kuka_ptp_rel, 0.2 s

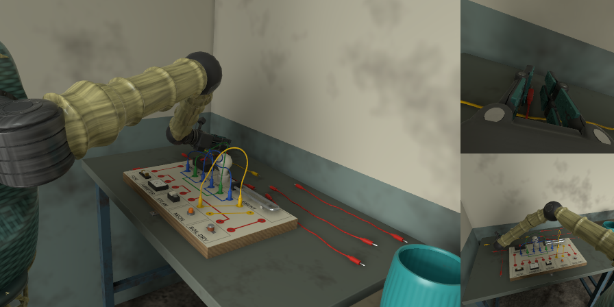R joints 100 6 41 70 -142 -67 -55, 1066 -82 53, 85 -43 -32, -45 -89 0, 24. Torso joints 575. Base. Camera -364 -817 566, 85 42 -33, 46 -89 5

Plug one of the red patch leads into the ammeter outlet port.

PTP_REL {A1 -1.28, A2 0.01, A3 0.23, A4 -0.27, A5 -1.36, A6 -0.03, A7 0.61}
GRIP(22.2)
